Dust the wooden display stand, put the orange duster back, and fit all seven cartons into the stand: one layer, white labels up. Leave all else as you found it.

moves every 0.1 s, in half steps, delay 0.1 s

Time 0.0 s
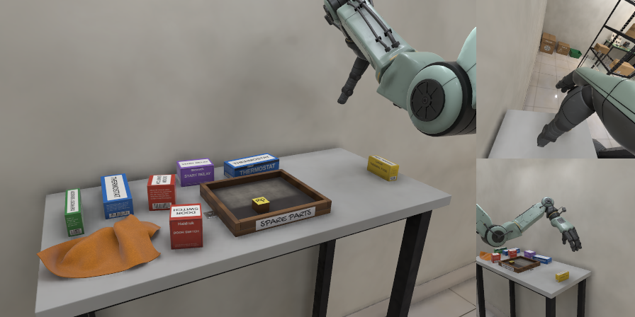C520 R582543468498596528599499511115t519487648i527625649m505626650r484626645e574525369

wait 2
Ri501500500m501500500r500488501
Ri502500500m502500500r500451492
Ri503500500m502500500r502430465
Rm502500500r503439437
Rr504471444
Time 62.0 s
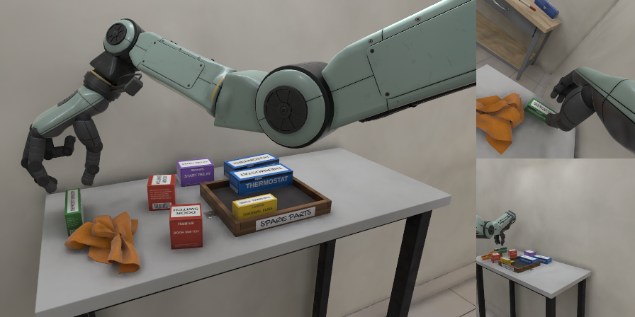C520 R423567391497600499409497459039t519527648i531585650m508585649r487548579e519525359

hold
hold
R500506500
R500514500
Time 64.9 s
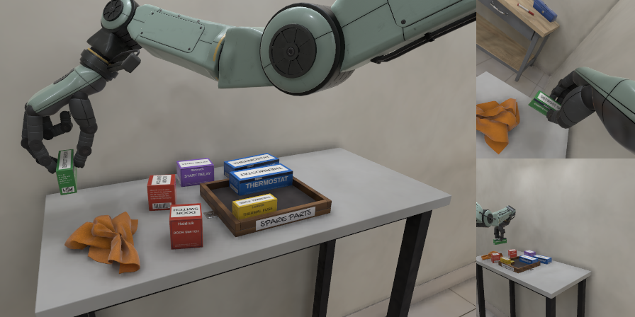C520 R422557391497600499409496460021t520535648i531575650m509575650r487550570e520508359

R501460498m499495498r500502498e500458500
R501458498e500458500
R500456500e499456502
R500456500e499456502
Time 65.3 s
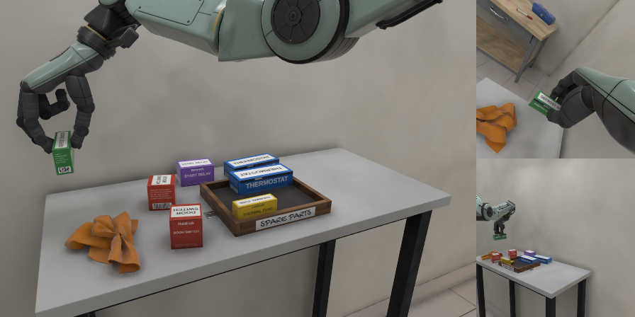C520 R423547391497600499409496460021t520535648i531575650m508576650r487551568e520499359

R500458500e499456502
R500458500e499456502
R500456500e499456502
R500456500e500458503
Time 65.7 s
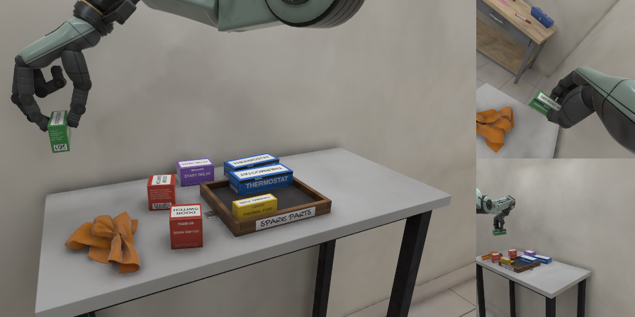C520 R422538391497600499409496460021t520535648i531576650m508575650r487552567e520489359

R500460500e502460501
R501468498e502460501
R501480498e502468501
R500490500
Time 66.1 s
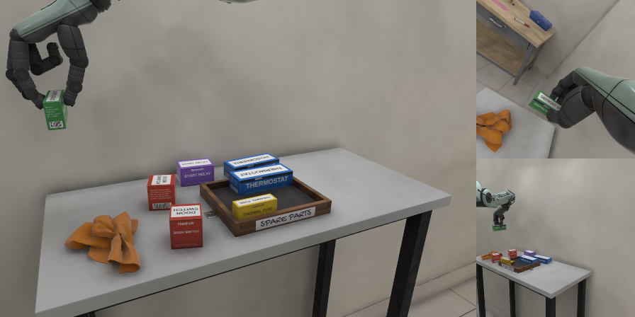C520 R422529391497600499409496460021t520535648i531576650m508575650r487552567e520480359

hold
hold
hold
hold
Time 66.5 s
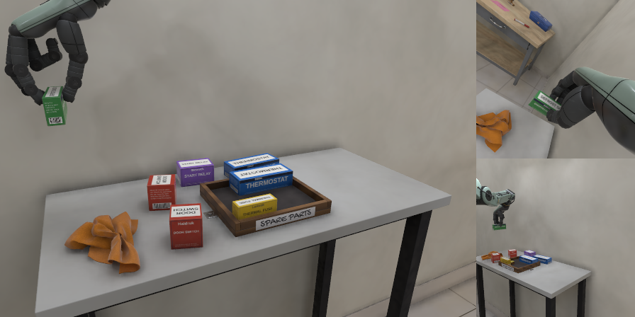C520 R422528391497600499409496460021t520535648i531576650m508575650r487552567e520478359

R504496501
R512494502
R530492505
R553490511
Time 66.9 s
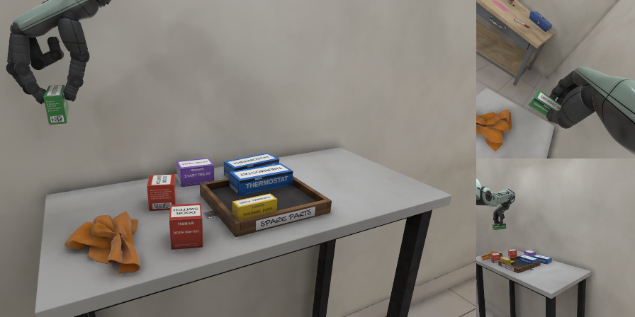C520 R424527391497600499409496460021t520535648i531576650m508575650r487552567e521479359

R578492516
R594496519498498499500
R601504520
R601510520
